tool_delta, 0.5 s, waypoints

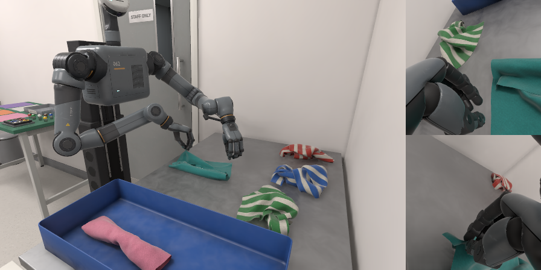R -82 390 971, 18 98 -4, 94 -17 29, 0, tips 17 45 121, 24 56 124, 6 54 123, -13 51 121. L 116 390 875, 2 100 3, -32 -2 95, 10, tips 16 -33 123, 25 -60 125, 6 -60 124, -14 -60 121. Base. Camera 1260, 0 32 95, 100 0 0

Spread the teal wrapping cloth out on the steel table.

R500500500485484500501t503517492i499486494m500496497r500500500 L497511504502504492513t500508500i500492499m500491500r499492500 B500500500
